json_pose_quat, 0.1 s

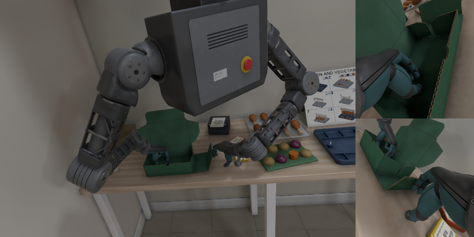R 123 -97 37, 43 3 -90, 90 6 44, 52, tips 15 13 124, 23 81 125, 6 80 125, -10 40 66. L 335 110 16, 0 0 -100, -9 100 0, 16, tips 17 -32 123, 23 -61 124, 6 -64 124, -10 -41 64. Base. Camera -523 441 680, 79 -44 -42, -55 -82 -18
{"right": {"position": [0.123, -0.097, 0.037], "rotation": [0.151, 0.666, 0.711, 0.164], "gripper": 0.052, "thumb": [0.015, 0.013, 0.124], "index": [0.023, 0.081, 0.125], "middle": [0.006, 0.080, 0.125], "ring": [-0.010, 0.040, 0.066]}, "left": {"position": [0.335, 0.110, 0.016], "rotation": [0.001, 0.046, -0.999, -0.002], "gripper": 0.016, "thumb": [0.017, -0.032, 0.123], "index": [0.023, -0.061, 0.124], "middle": [0.006, -0.064, 0.124], "ring": [-0.010, -0.041, 0.064]}, "base": [0.000, 0.000, 0.000]}

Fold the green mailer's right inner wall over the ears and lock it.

{"right": {"position": [0.138, -0.084, 0.041], "rotation": [0.176, 0.617, 0.737, 0.212], "gripper": 0.053, "index": [0.026, 0.082, 0.126], "middle": [0.006, 0.081, 0.125], "ring": [-0.009, 0.040, 0.066]}, "left": {"position": [0.332, 0.111, 0.005], "rotation": [0.002, 0.044, -0.999, -0.003], "gripper": 0.021, "thumb": [0.015, -0.030, 0.124], "index": [0.024, -0.066, 0.125], "middle": [0.006, -0.066, 0.125]}}
